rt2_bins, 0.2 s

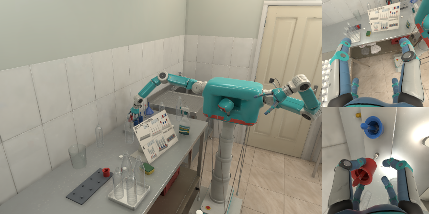R 214 -818 143, 3 -30 -95, 72 67 -18, 53, tips 0 -36 123, 30 0 122, 0 30 122, -38 0 124. L 456 227 577, 7 -74 -67, -86 -39 34, 126, tips 0 73 123, 73 0 123, 0 -73 123, -73 0 123. Base. Camera 1761 237 1041, -83 -41 -39, -45 89 1

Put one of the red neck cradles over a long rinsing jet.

0 129 128 103 128 128 128 147 128 127 128 130 128 128 128 130 128 127 128 128 128 128 128 128 128 128 0 128 128 128 128 128 128 128 128 128 128 128 128 128 128 128
